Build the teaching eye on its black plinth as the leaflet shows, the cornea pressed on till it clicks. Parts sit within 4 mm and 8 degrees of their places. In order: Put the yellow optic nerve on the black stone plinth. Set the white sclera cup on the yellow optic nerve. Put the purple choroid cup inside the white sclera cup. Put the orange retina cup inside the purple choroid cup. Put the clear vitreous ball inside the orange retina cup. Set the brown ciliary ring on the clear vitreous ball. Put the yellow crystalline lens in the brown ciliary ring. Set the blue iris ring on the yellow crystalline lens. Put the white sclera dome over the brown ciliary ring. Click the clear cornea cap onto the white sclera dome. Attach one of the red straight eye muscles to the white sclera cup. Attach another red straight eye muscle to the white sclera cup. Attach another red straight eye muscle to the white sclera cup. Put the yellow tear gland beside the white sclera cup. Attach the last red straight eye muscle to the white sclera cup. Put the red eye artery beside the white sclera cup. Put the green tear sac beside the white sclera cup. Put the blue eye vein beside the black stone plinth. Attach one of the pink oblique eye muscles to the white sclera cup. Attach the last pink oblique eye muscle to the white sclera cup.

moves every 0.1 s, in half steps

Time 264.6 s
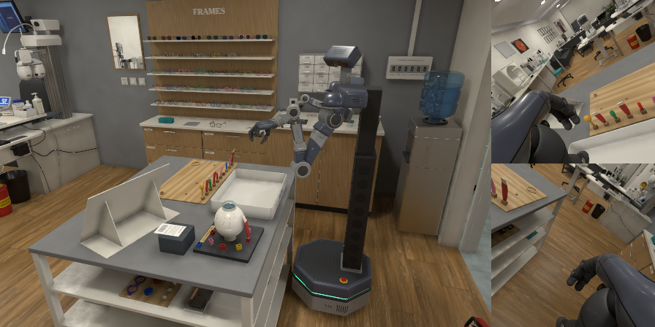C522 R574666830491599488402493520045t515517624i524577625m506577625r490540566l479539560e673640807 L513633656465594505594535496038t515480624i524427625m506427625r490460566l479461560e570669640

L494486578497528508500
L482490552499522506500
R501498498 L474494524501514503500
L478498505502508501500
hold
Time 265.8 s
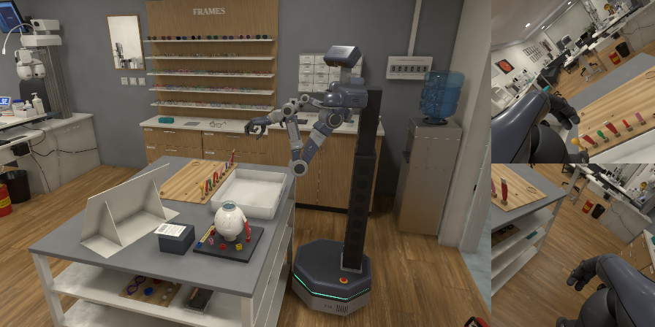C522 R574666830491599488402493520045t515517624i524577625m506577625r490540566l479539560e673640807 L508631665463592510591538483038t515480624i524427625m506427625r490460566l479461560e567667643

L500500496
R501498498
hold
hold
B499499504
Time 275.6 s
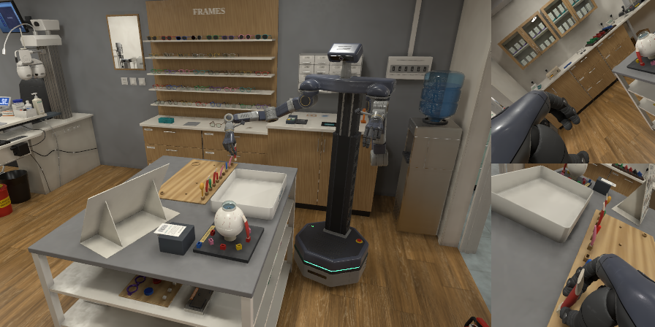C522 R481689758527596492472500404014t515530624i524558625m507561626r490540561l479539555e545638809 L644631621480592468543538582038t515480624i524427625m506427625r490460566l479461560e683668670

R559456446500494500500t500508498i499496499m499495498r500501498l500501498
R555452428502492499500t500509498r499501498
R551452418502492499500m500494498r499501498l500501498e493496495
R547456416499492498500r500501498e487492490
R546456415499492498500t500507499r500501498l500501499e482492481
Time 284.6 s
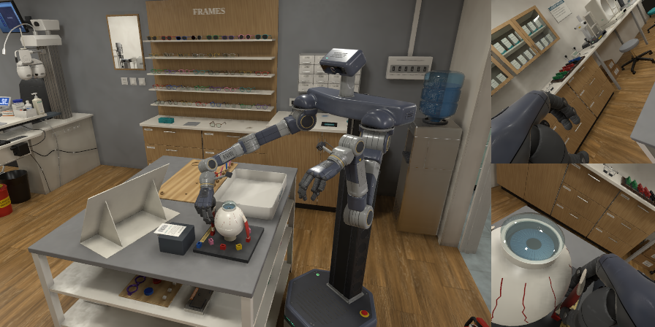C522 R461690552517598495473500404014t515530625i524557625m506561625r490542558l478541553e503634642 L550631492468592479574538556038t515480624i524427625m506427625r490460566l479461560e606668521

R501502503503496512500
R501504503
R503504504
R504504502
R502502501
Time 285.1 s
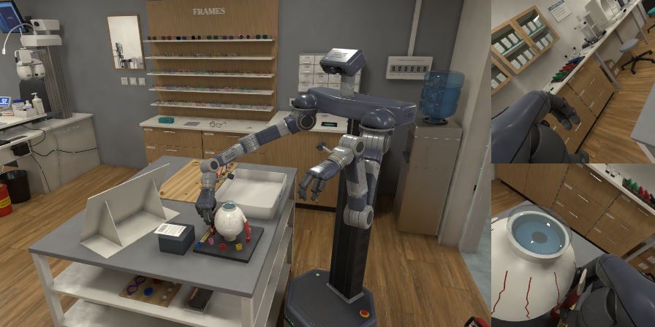C522 R461691553512599497475500403014t515530625i524557625m506561625r490542558l478541553e503635644 L550631492468592479574538556038t515480624i524427625m506427625r490460566l479461560e606668521

R502502501
R502504501
R502508501
R502510501
R502510501
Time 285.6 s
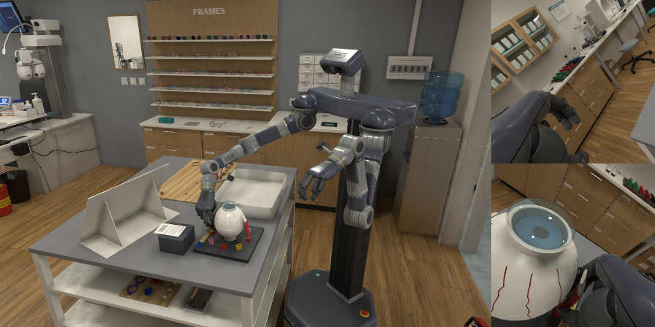C522 R461693552512599496475500403014t515530625i524557625m506561625r490542558l478541553e504636643 L550631492468592479574538556038t515480624i524427625m506427625r490460566l479461560e606668521

R504510502
R504510502
R501508503
R502504501
hold
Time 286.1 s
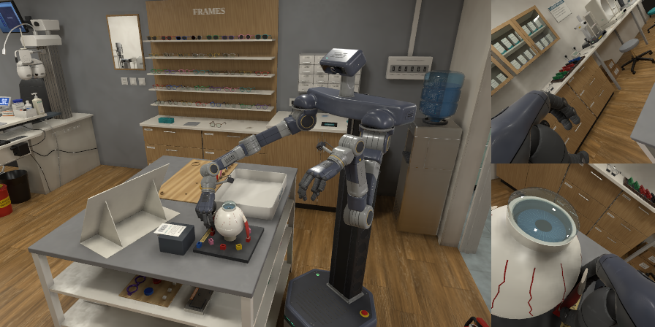C522 R461696552512599496475499403013t515530625i524557625m506560625r490542558l478541553e504637642 L550631492468592479573538556038t515480624i524427625m506427625r490460566l479461560e606668521

Ri499498499m499495498
hold
Rt500505499m500496499
Rt500502500i500499500m501499500
Rt500499500i500501500m501501500
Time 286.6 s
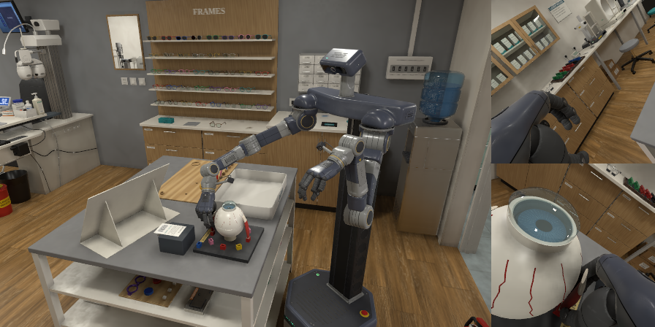C522 R461696552512599496475499403014t515529625i524557625m506560625r490542558l478541553e504637642 L550631492468592479574538556038t515480624i524427625m506427625r490460566l479461560e606668521

Rt500498500i500503500m500503500
R501496503t500497500i500504500m500504500
R499478502t500496500i500506500m500505500
R496456503t500489499i500516500m500513500r500498503l501499502
R496438503t500489499i500516500m500513500r500497504l501498503
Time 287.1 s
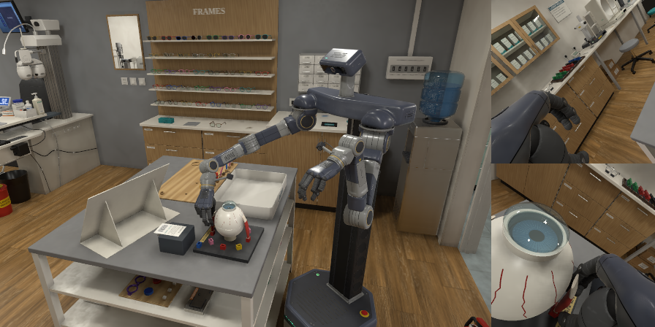C522 R460690553512599497475500403033t515521625i524569625m506571625r490541560l479540554e503635643 L550631492468592479574538556038t515480624i524427625m506427625r490460566l479461560e606668521

R496428503l501498503e485464504
R499422502t500497500r500500502l500499503e484458506
R502424501r500500502
R504438500r500500502
R505458503r500500502l500500502
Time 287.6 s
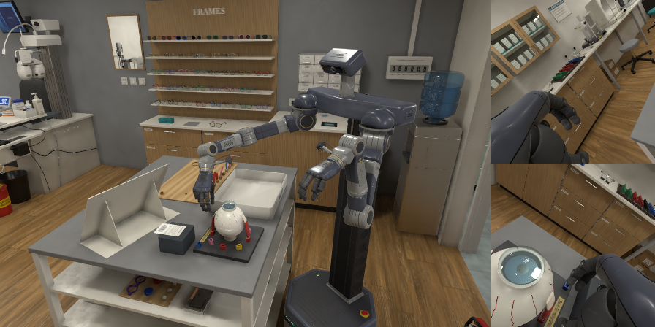C522 R460671553512599496475500403046t515516624i524577625m506577625r490539564l479538558e500626645 L550631492468592479574538556038t515480624i524427625m506427625r490460566l479461560e606668521

R504480502
R502492501r500501501
Rr500501501l500501501
hold
hold
Re503510493
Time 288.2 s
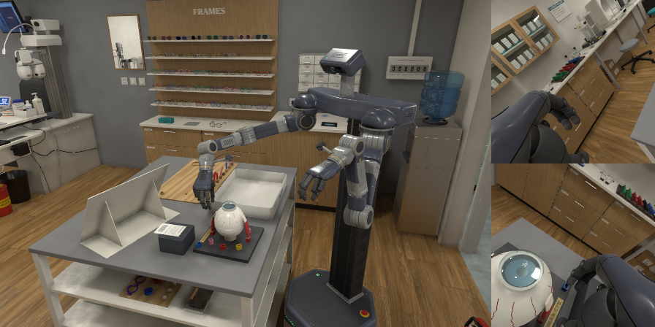C522 R460670553512599496475500403046t515516624i524577625m506577625r490540566l478539560e500625645 L550631492468592479574538556038t515480624i524427625m506427625r490460566l479461560e606668521

Re508524488
Re510530485
Re510524485
hold
hold
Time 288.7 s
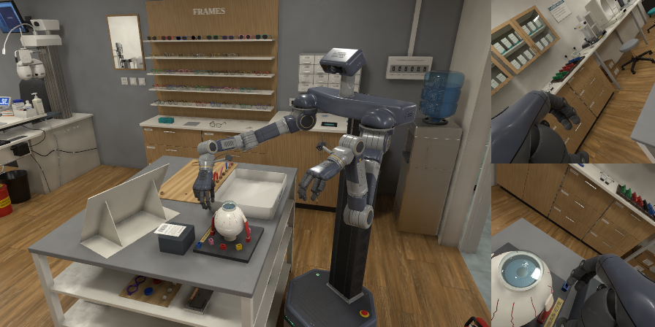C522 R460670553512599496475500403046t515516624i524577625m506577625r490540566l478539560e502631643 L550631492468592479574538556038t515480624i524427625m506427625r490460566l479461560e606667521

hold
hold
R491488520502500501500
R481478540504502502500
R468476562504502502500
R461482581504502502500
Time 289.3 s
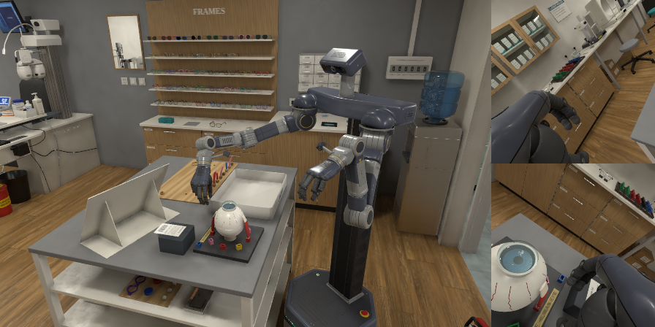C522 R455667561511599499474501403046t515516624i524577625m506577625r490540566l478539560e501629647 L550631492468592479574538556038t515480624i524427625m506427625r490460566l479461560e606668522

R461486592504502502500
R464490594504500502500e499490544
R466492595504500502500e501490545
R469494598504502502500e503492544
R475496599504502502500
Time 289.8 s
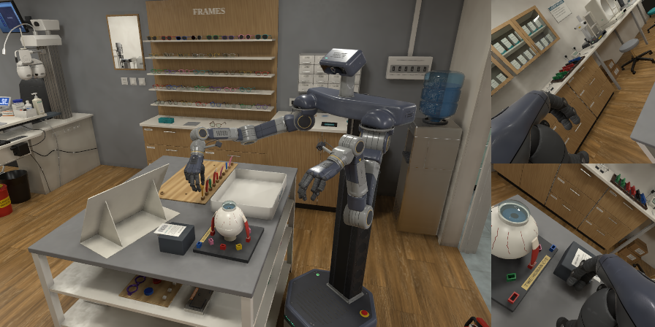C522 R445664586510600501473504404046t515516624i524577625m506577625r490540566l478539560e502628660 L550631492468592479574538556038t515480624i524427625m506427625r490460566l479461560e606668521

R479496601
R483498601503500499500
R486500600504500500500
R492502600e514496544
R496502602e520498547
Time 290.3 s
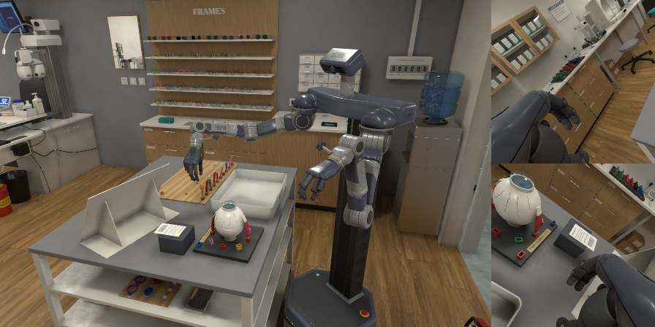C522 R440664614509600504473506404046t515516624i524577625m506577625r490540566l478539560e506628673 L550631492468592479574538556038t515480624i524427625m506427625r490460566l479461560e606668521

R500502602500502500500e521500545
R505506602
R509508602499500502500
R512510601
R517512599499500502500
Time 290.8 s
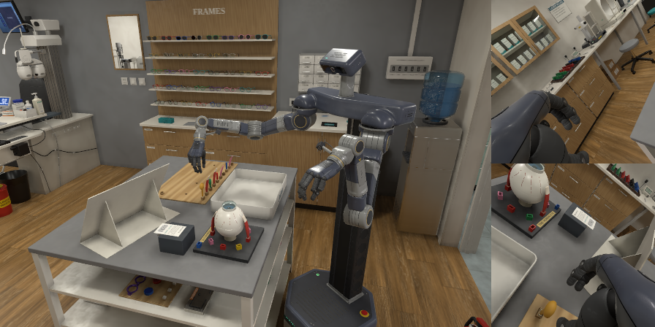C522 R441667643508600503472505404046t515516624i524577625m506577625r490540566l478539560e513630686 L550631493468592479574538556038t515480624i524427625m506427625r490460566l479461560e606668521

R522516597
R525522596499500502500e533506538
R529528593496500503500
R529536587
R530544576496500503500
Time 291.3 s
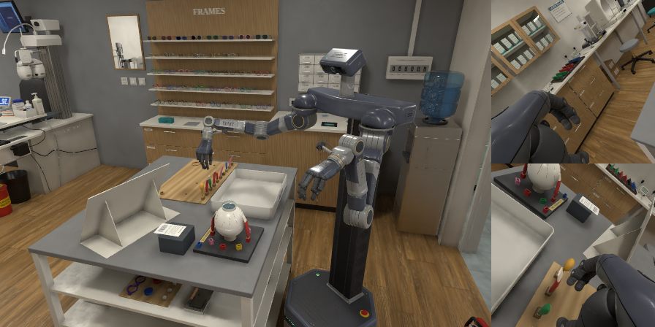C522 R446673666506600500471502404046t515516624i524577625m506577625r490540566l478539560e523633695 L550631493468592479574538556038t515480624i524427625m506427625r490460566l479461560e606668521

R527550559
R521556543499500502500
R514552527
R509542513
R505522504
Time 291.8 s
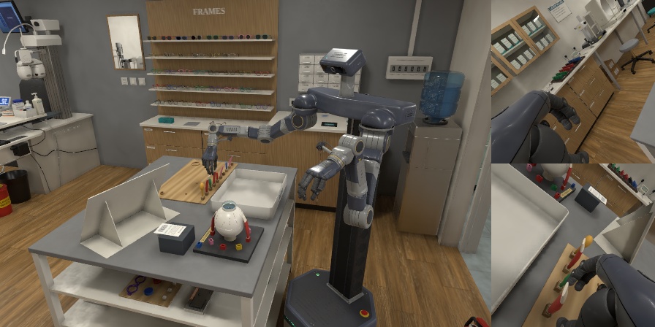C522 R451688679505600499471500404046t515516624i524577625m506577625r490540566l478539560e528639697 L550631493468592479574538556038t515480624i524427625m506427625r490460566l479461560e606668521

R503506499
hold
hold
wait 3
R504496497
hold
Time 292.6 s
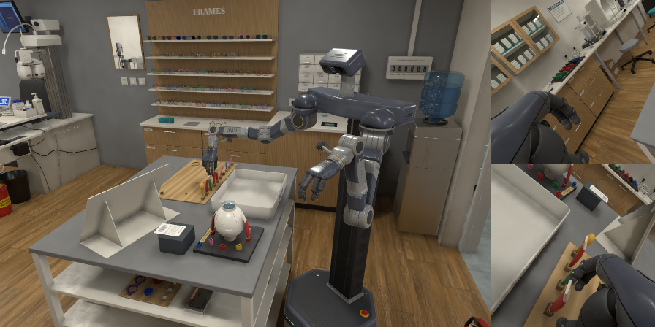C522 R451689679505600499472500404046t515516624i524577625m506577625r490540566l478539560e528640696 L550631493468592479574538556038t515480624i524427625m506427625r490460566l479461560e606668521

R503498499
hold
R503502499t500504500i500496500m500496500
R503518499t500505500i500495500e503500499
R505534498t500505500m500495500
R505538498499500502500t500504500i500496500m500496500
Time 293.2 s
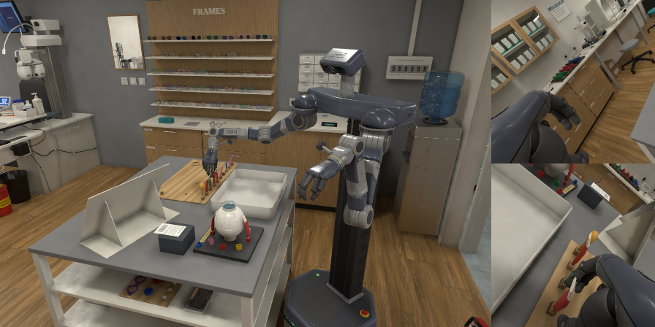C522 R452693679505600499471500404037t515520624i524573625m506573625r490540566l478539560e528640696 L550631493468592479574538556038t515480624i524427625m506427625r490460566l479461560e606668521

R504534497t500504500i500496500m500496500
R504520497t500504500i500496500m500496500
Rt500504500i500496500m500496500
Rt500504500i500496500m500496500
Rt500504500i500496500m500496500
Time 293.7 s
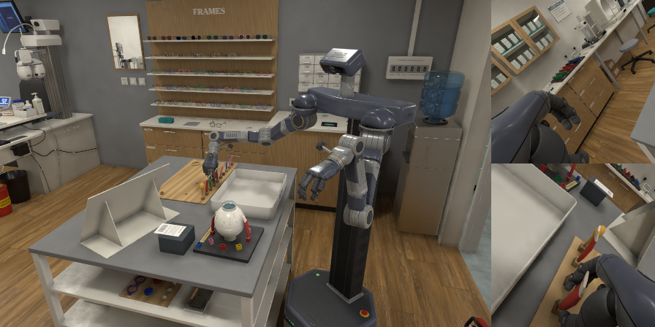C522 R452698679504600499471500404026t515526624i524567625m506567625r490540566l478539560e529642695 L550631493468592479574538556038t515480624i524427625m506427625r490460566l479461560e606668521

Rt500504500i500496500m500496500
Rt500504500i500496500m500496500
Rt500504500i500496500m500496500
Rt500504500i500496500m500496500
Rt500499500i500495500m500495500
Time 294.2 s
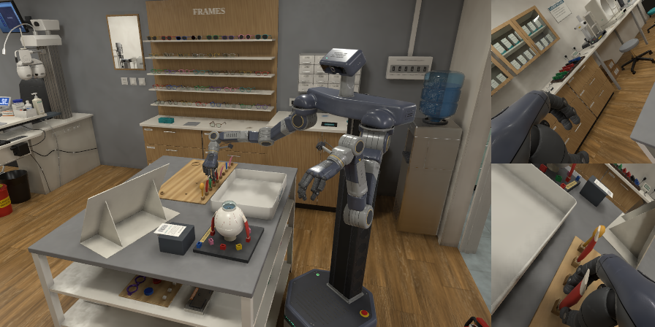C522 R452698679504600499471500404016t515530625i524561625m506561625r490540566l478539560e529642695 L550631493468592479574538556038t515480624i524427625m506427625r490460566l479461560e606668521

Rt500503499i499499500m500499500
Rt501509498i499498499m500498499r500500499l501500498
Rt501516496i499497498m500497498r500500497
R502494501t501514496i499495498l501500497
R503476499i499494498m500494497r500500497
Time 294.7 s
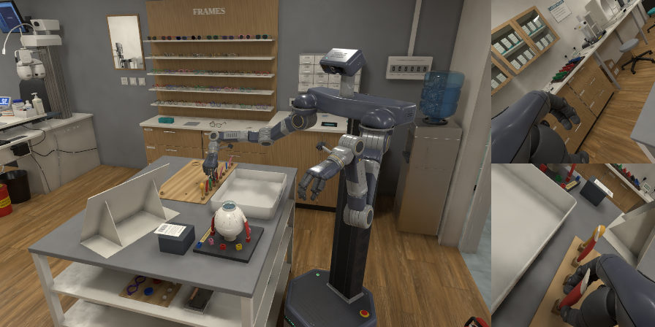C522 R452698679504600499471500404013t515532624i524561625m506561625r491540563l479539558e529642695 L550631493468592479574538556038t515480624i524427625m506427625r490460566l479461560e606668521

R504452497500502500500t501510497r500500497l501500497
R508438488500506500500t501509498
R512434475500510500500m499495498r499500497l500500498
R518438453498518499500r499500497l500500498e528508516
R523442433498526499500l500500498e533516514
